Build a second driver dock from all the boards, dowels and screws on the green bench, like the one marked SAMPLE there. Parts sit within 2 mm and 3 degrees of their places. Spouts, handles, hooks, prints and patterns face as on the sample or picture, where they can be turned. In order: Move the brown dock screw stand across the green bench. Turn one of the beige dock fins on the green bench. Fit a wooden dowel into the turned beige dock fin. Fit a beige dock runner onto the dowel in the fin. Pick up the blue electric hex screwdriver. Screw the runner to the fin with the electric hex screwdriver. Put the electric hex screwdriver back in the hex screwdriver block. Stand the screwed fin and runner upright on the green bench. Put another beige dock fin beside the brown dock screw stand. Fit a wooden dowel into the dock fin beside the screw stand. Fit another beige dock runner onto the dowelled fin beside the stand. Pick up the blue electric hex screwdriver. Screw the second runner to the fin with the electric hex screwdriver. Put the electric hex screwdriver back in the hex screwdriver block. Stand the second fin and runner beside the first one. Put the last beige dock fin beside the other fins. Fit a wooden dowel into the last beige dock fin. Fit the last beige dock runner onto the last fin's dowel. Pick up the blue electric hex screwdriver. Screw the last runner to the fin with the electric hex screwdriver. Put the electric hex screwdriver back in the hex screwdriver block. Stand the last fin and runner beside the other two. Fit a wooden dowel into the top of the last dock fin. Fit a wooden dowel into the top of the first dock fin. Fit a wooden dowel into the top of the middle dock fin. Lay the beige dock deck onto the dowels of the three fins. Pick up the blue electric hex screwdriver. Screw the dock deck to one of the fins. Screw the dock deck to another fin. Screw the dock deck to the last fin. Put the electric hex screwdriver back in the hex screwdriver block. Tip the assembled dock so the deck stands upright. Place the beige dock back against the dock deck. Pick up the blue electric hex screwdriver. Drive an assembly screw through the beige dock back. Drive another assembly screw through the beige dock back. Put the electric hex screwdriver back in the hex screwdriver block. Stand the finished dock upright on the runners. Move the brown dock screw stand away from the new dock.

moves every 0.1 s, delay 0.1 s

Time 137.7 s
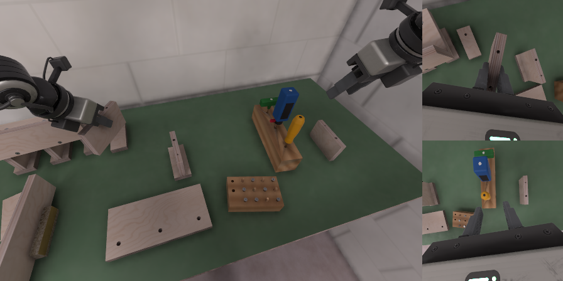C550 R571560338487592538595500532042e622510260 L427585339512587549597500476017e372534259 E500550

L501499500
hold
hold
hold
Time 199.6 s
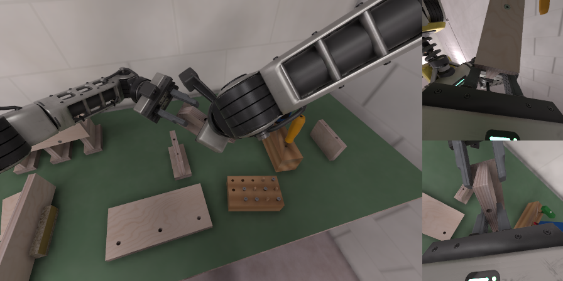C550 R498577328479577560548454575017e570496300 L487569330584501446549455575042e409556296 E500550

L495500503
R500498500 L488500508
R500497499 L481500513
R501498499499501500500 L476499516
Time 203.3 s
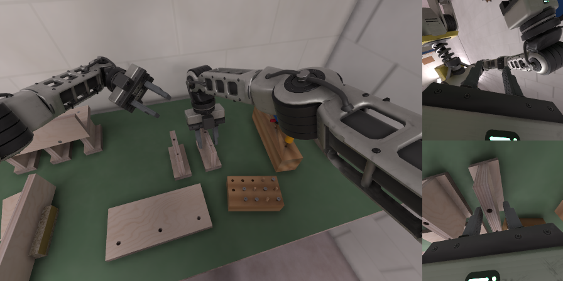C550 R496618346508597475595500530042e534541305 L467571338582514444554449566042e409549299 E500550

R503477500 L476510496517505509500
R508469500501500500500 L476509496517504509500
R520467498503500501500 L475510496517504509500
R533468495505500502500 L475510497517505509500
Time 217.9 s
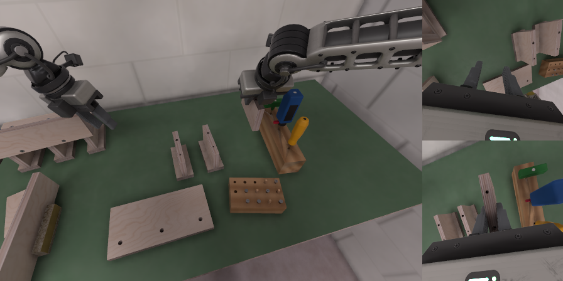C550 R525587358495587550600500510017e589517299 L429586337525596510594478475042e377534270 E500550

R491556505500511500500e474530516
R495556504500511500500e477530512
R497552502500509500500e480529508
R499546501500507500500
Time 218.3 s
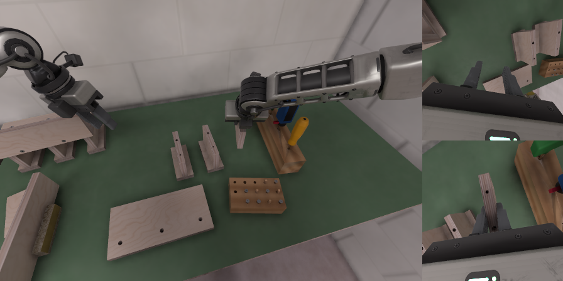C550 R522610360503587550600500495017e579530305 L429586337525596510594478475042e377534270 E500550

R500534500501505500500
R501524499
R501512500
R500505500
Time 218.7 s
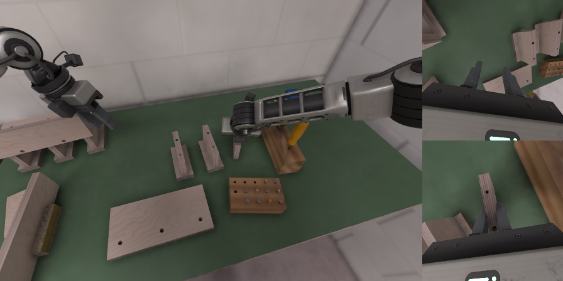C550 R522622360505586550600500490017e576537306 L429586337525596510594478475042e377534270 E500550

hold
R500500500
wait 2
R500500500500500500521 L506501498501501500480
L513503496502503499500
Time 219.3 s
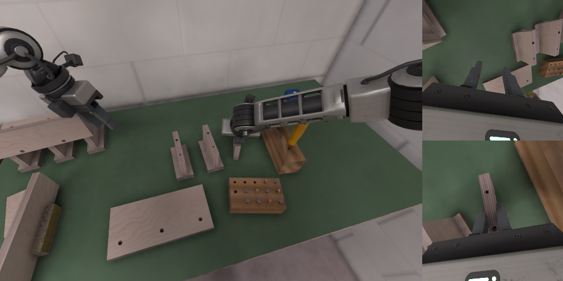C550 R522622360505586550600500490018e575538306 L429586337525596510594478475042e377534270 E500550

L525507493503507499500
L535510491505509499500
R500496500 L545513488506511498500
R500489499 L552513486507513497500
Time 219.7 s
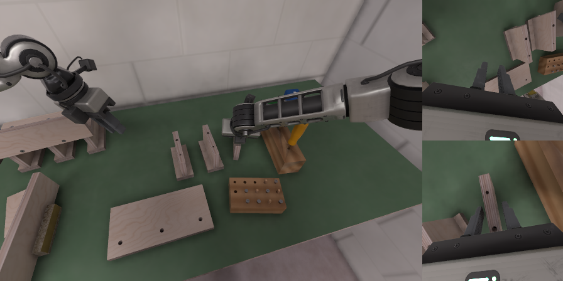C550 R522622360505586550600500490038e575537306 L441589333527595513591479464022e378537273 E500550

R501479499 L554514485507514498500
R504471499e511480498 L554514485507514498500
R511463498e517474495 L554514484507513497500e518513521
R519459494499500500500e524472491 L554514484508513497500e521512522
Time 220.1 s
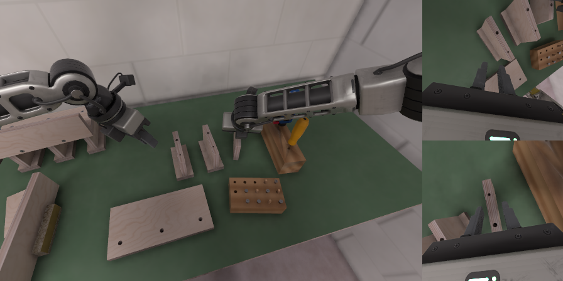C550 R523611359505586550600500490038e580529305 L464594327534593516581481444022e385542281 E500550

R526456492e531471485 L554513485508514497500e525513523
R531456490e534473481 L554515485507514498500e529517524
R533455490e535474477 L554514485507513498500e532517524
R533455489e533477474 L554514484508513497500
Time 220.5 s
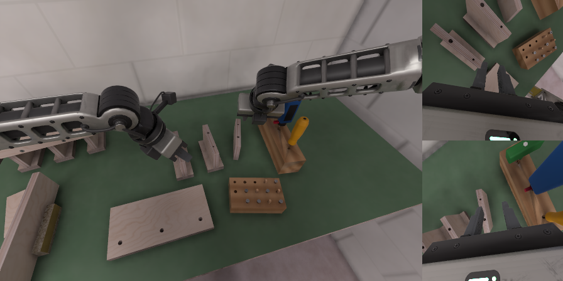C550 R535593356505587550600500490038e594518297 L487601321540590519567485427022e397549291 E500550

R531458490e529481474 L554513485508514497500
R529461491e526484474 L554514485507514498500
R521471494 L554514485507513498500
R513483496 L553514484507513497500
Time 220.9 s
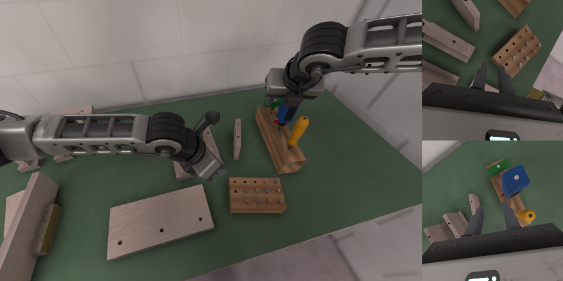C550 R547575352505587550600500490038e605511286 L510607314547586520551492414022e415556299 E500550

R506493498 L547512485507512497500
L540510488506511498500
L529507492504508499500
R500500501 L518505495502504499500
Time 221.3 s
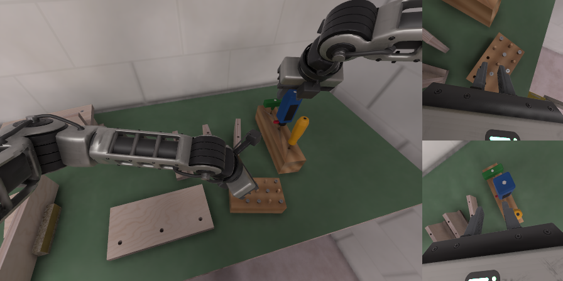C550 R550572351505587550600500490038e606511285 L529612308553583519535499406022e429562301 E500550

L508502498501502499500
hold
hold
hold
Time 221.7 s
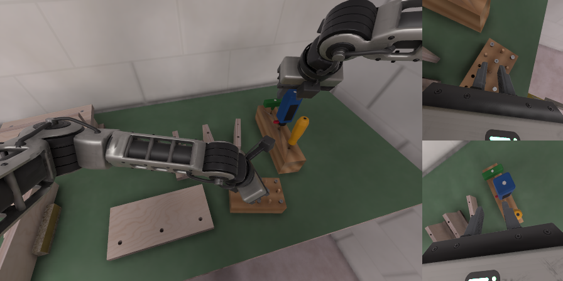C550 R550572351505587549600500490038e606511285 L532613307554582518532500405022e431562301 E500550

L500503500
L500507500
L500512500
L499514500
L499512500
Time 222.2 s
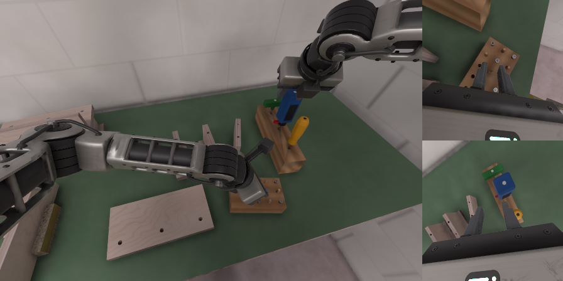C550 R550572351505587549600500490038e606511285 L532616307554582518532500405022e431565300 E500550

L500507500
L500503500
L500501500
hold
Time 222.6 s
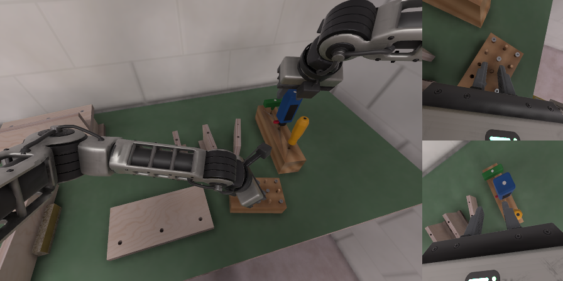C550 R550572351505587549600500490038e606511285 L532619307554582518532500405022e431566299 E500550

hold
L500500500500500500478
hold
hold
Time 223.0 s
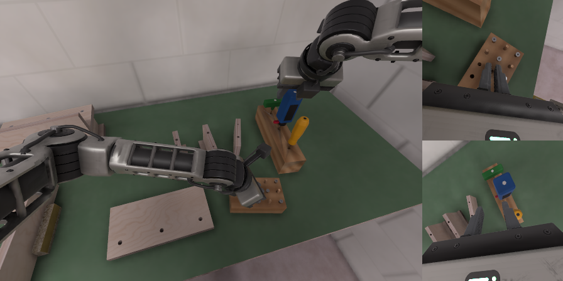C550 R550572351505587549600500490038e606511285 L532619307554582518532500405006e431566299 E500550

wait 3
L500499500
L500496500e501495503
L500491500
L499484502
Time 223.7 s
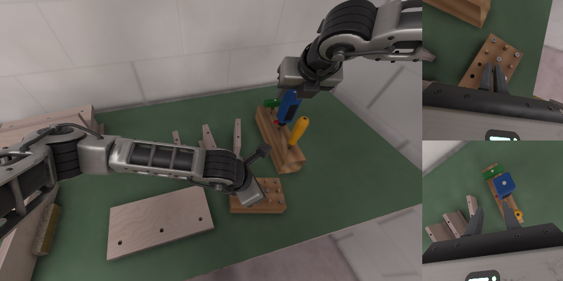C550 R550572351505587549600500490038e606511285 L532617307554582518532500405006e431564300 E500550

L497479506
L493478516
L488482527500501500500
L483486539
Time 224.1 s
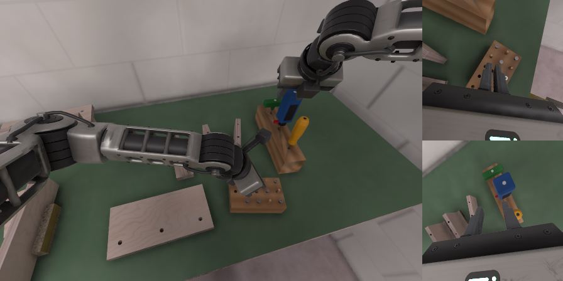C550 R550572351505587550600500490038e606511285 L529609314554582518532500405006e427558302 E500550

L479490547500502500500
L478491552
L478492552500502500500
L479493549
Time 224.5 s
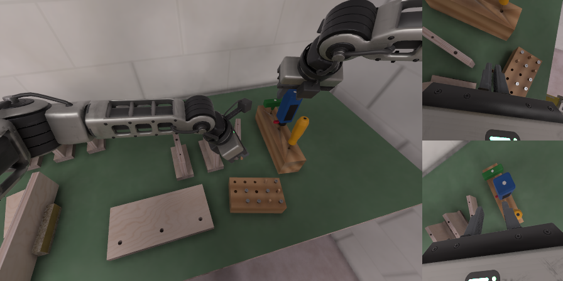C550 R550572351505587550600500490038e606511285 L520605335555582516529499404006e422551303 E500550

L481493543501501500500
L486495531501501500500
L491497519
L496499509
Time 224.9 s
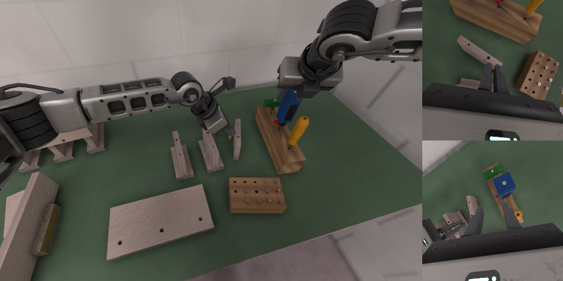C550 R550572351505587550600500490038e606511285 L514603349555582516528500404006e422550304 E500550

hold
hold
hold
hold
L504501501
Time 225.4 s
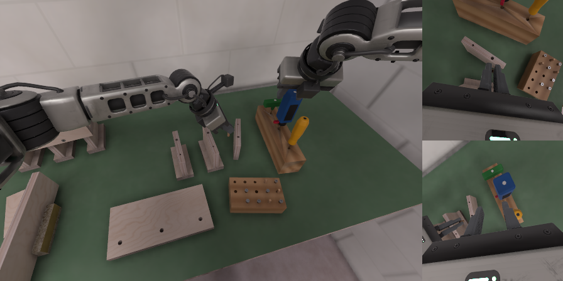C550 R550572351505587549600500490038e606511285 L514602349555582516528500404006e422550304 E500550

L509502502
L515504504500501500500
L519506506
L517507506
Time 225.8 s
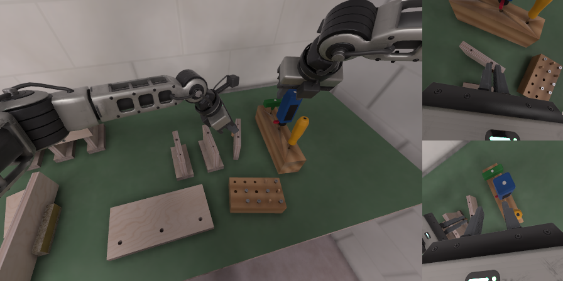C550 R550572351505587549600500490038e606511285 L519604351555582516527500404006e428550305 E500550

L511508504
L505508501
L501507500
L500505500
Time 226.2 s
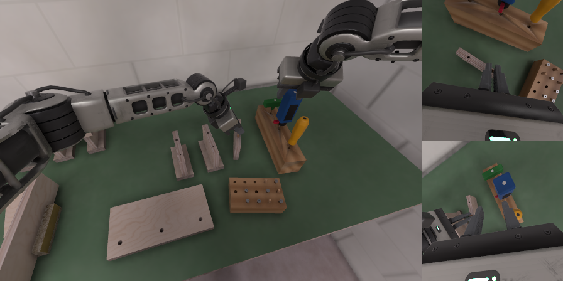C550 R550572351505587549600500490038e606511285 L522607352555582516527500404006e431552305 E500550

L500503500
L500503500
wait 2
L500505500
L500509500
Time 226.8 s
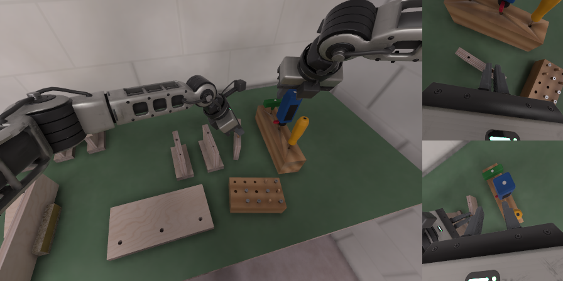C550 R550572351505587550600500490038e606511285 L523608352555582516527501404006e432553305 E500550

L499513500
L499516500
L499517500
L499518500
